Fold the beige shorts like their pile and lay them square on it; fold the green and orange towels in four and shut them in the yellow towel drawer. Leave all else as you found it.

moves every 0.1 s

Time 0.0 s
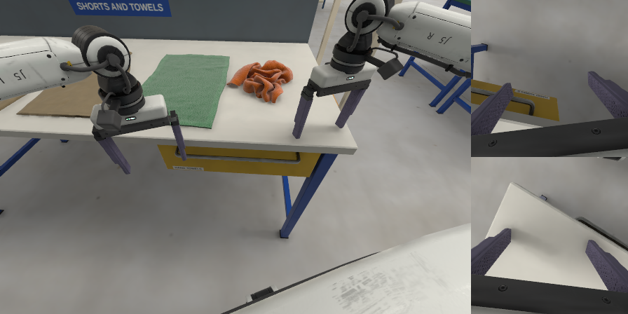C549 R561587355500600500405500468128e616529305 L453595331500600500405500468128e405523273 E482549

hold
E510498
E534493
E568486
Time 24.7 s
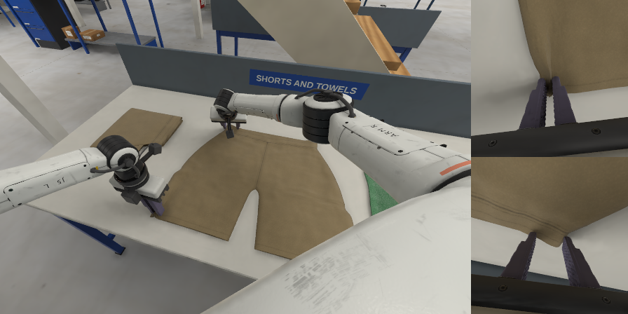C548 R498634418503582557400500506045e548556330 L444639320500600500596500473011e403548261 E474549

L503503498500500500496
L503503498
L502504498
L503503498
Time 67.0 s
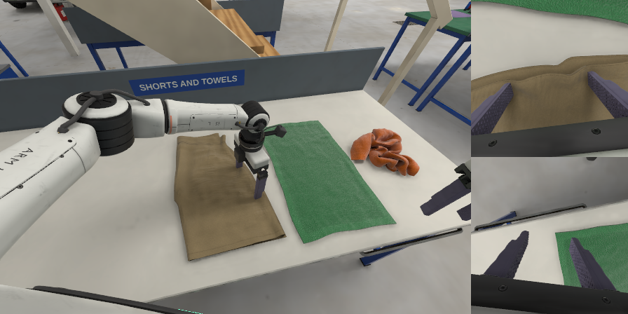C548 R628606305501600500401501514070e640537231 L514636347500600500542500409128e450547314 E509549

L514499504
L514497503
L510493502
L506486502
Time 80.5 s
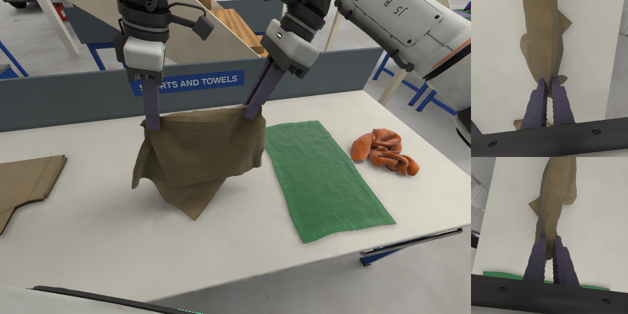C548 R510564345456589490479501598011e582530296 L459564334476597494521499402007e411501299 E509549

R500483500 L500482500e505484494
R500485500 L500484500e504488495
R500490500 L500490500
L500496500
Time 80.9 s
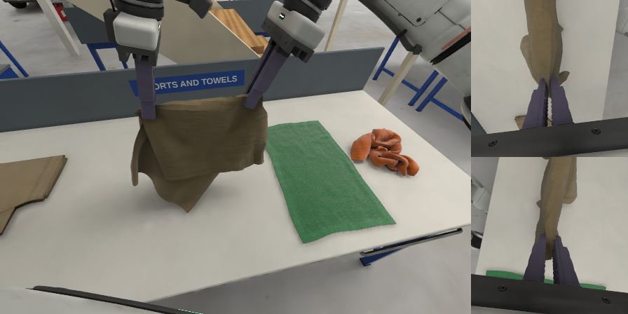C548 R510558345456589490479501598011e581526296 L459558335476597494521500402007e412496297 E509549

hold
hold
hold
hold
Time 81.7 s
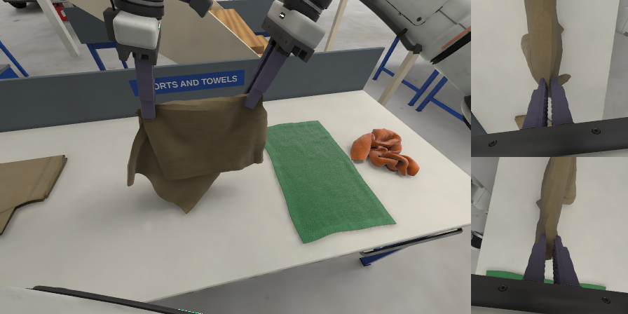C548 R510558345456589490479501598011e581526296 L459558335476597494521499402007e412496297 E509549

hold
hold
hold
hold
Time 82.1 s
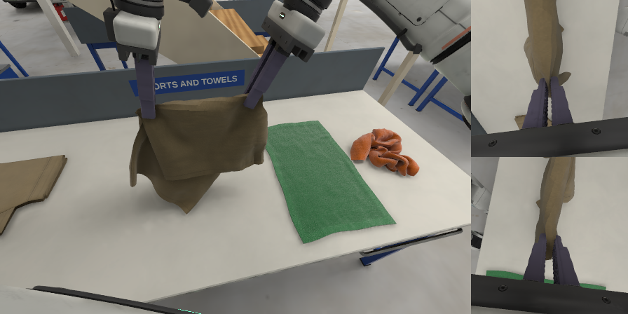C548 R510558345456589490479501598011e581526296 L459558335476597494521499402007e412496297 E509549

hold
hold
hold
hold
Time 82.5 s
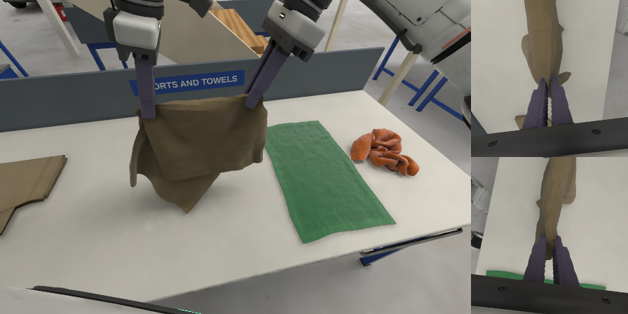C548 R510558345456589490479501598011e581526296 L459558335476597494521499402007e412496297 E509549

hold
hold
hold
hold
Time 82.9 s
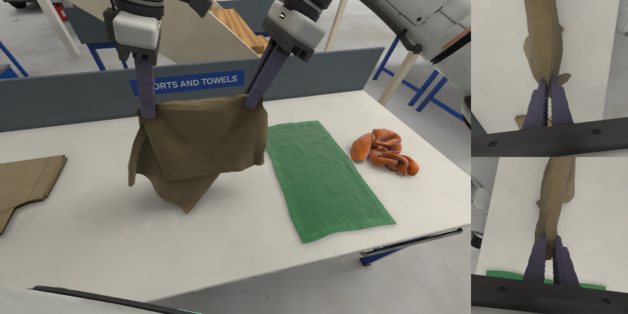C548 R510558345456589490479501598011e581526296 L459558335476597494521499402007e412496297 E509549

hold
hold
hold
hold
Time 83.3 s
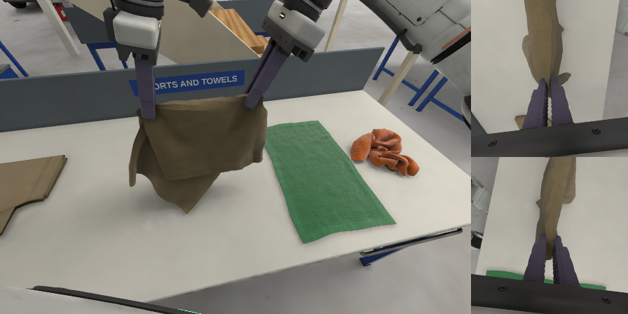C548 R510558345456589490479501598011e581526296 L459558335476597494521499402007e412496297 E509549

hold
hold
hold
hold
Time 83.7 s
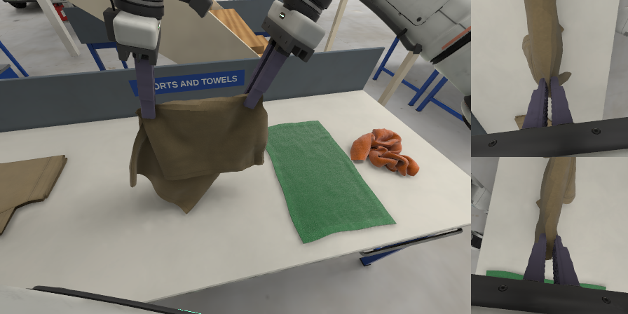C548 R510558345456589490479501598011e581526296 L459558335476597494521499402007e412496297 E509549

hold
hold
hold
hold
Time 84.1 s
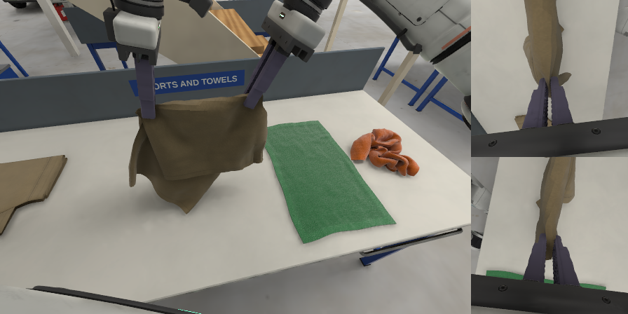C548 R510558345456589490479501598011e581526296 L459558335476597494521499402007e412496297 E509549

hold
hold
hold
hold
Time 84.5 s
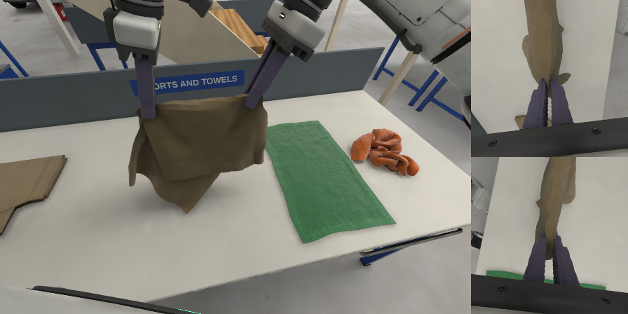C548 R510558345456589490479501598011e581526296 L459558335476597494521499402007e412496297 E509549

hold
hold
B498500502
B490500507
B478500514
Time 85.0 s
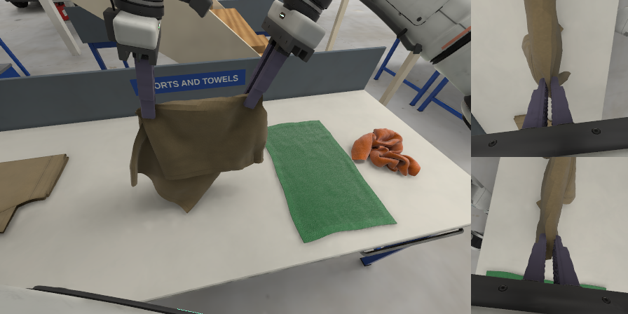C549 R510558345456589489479501598011e581526295 L459558334476597494521499402007e412496297 E509549

B466499523
R498498497 B455499530
L499498498 B447498536
B441498540
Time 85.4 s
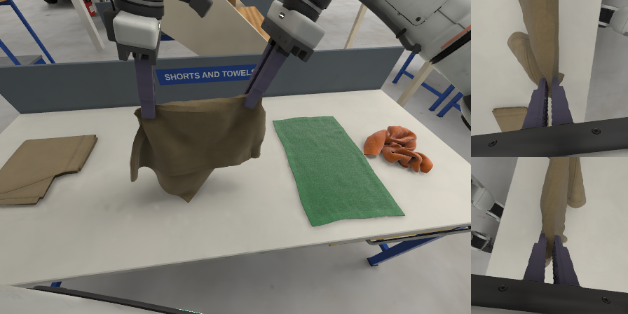C549 R509558345456589489479501598011e581526295 L459558334476597494521499402007e412496297 E509549

B437498543
R500499499 L500499499 B435498544
B437497543
B440497540
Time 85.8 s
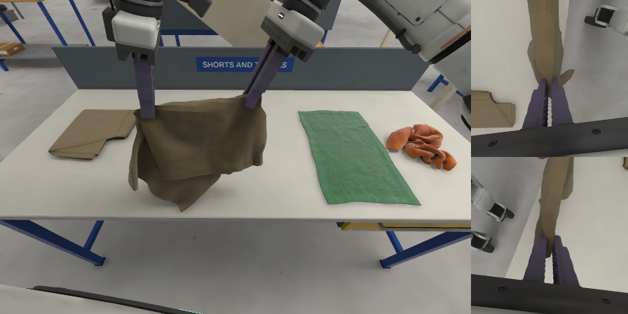C548 R509558345456589490479501598011e581526296 L459558335476597494521499402007e412496298 E509549

B446498537
B454499532
B464499525
B475499517
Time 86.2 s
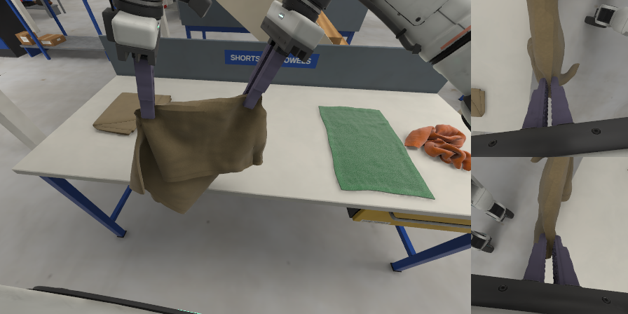C548 R509558345456589490479501598011e581526296 L459558335476597495521500402007e412496298 E509549

R503501502 L502500502 B487500509
hold
hold
hold
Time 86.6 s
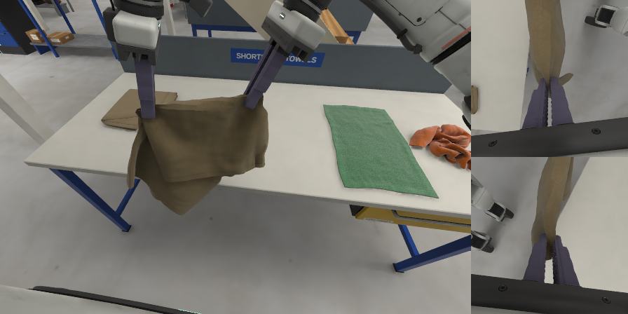C549 R510558345456589490479501598011e581526296 L459558335476597494521499402006e412496297 E509549

R500499499
hold
hold
R500500500
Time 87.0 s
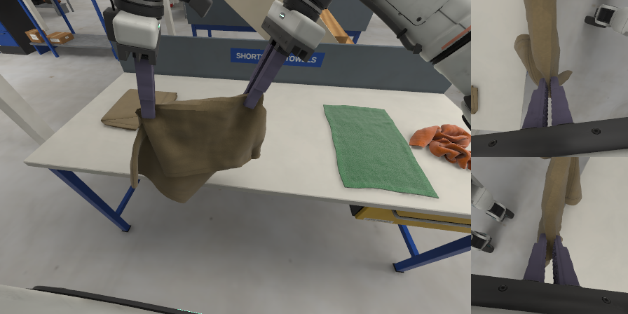C548 R510558345456589490479501598011e581526296 L459558335476597494521499402006e412496297 E509549

hold
hold
hold
R508500492500502500500 L508500496500502500500
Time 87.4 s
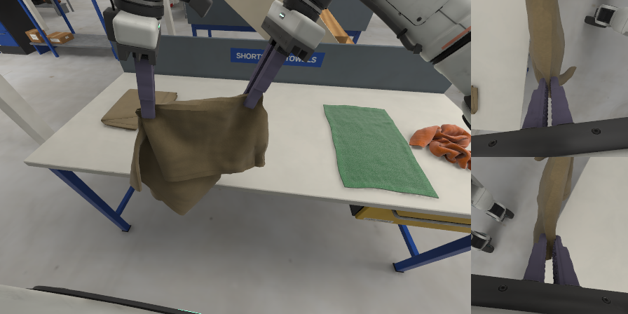C548 R510558345456589490479501598011e581526296 L459558335476597494521499402006e412496297 E509549

R517500483500503500500 L517501493500504500500
R522501478500504500500 L522501491500504500500
R523503478500505500500 L522502491500504500500
R522504477499505500500 L522503491500505500500
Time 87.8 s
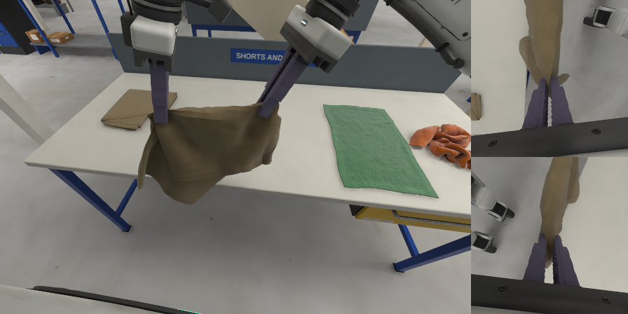C548 R518559337456589494486500599011e595530291 L467559331476597496515499401007e417495299 E509549

R523505476499505500500 L524505490500506500500
R525507475500506500500 L525507489500506500500
R525509475500507500500 L525509489500507500500
R524511476499507500500 L524511490500507499500
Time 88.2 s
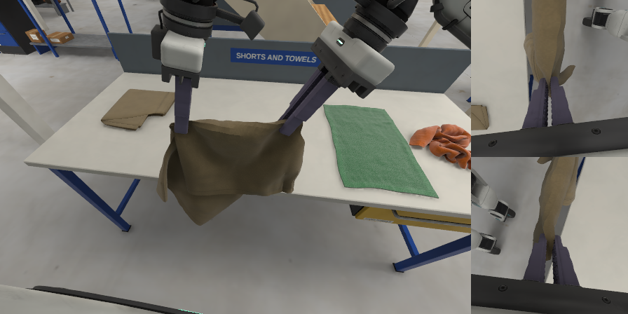C548 R529562326455589498495499600011e610535283 L478562327475597498505500400006e424495302 E509549

R522513477499507500500 L522513491500508499500e515499504
R518516480500507500500 L518515491500508500500
R515517484500508500500 L515516492500508500500
R511518489499508500500 L510518494500508500500
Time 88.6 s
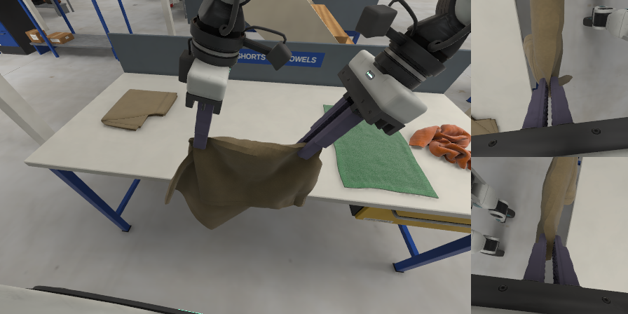C548 R537569317455589504507500600011e621539272 L486569323475597501494500400006e430496304 E509549

R507519493500506500500 L506518496500507499500
R503521495500503500500 L503520497
R501523497 L501523498500501500500
R500525498 L500526498
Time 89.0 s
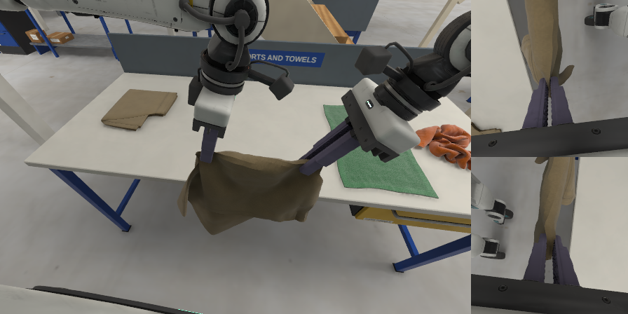C548 R539578315455589506513500599011e625544267 L488578322476597503487500401006e432500306 E509549

R501527499 L500527498
R500527499 L499526499
R500525499 L500524499
R499523499 L500523499
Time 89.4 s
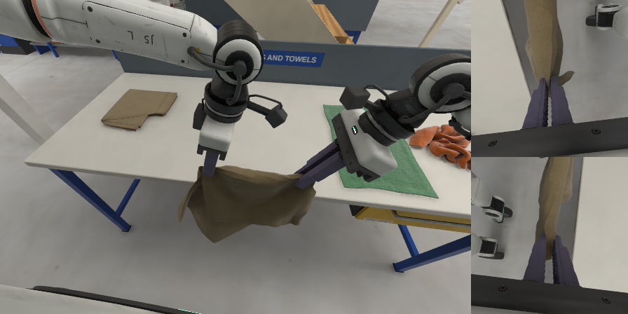C548 R539589314455589506512500599011e626549265 L488590321476597503487500401006e432505309 E509549

R499521500 L499521499e502506502
R500513500 L499512499
R500504500 L500503500
hold
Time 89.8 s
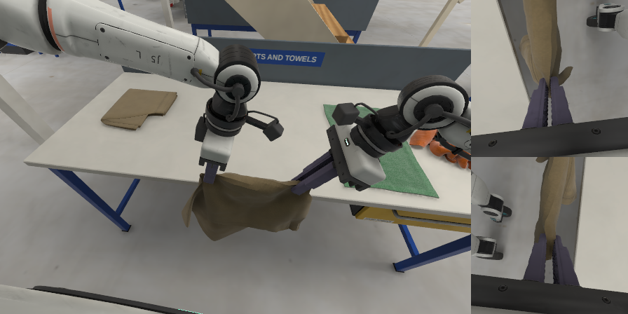C548 R539595314455589506513500599011e626551264 L488595321476597503487500401006e433507309 E509549

hold
hold
hold
hold
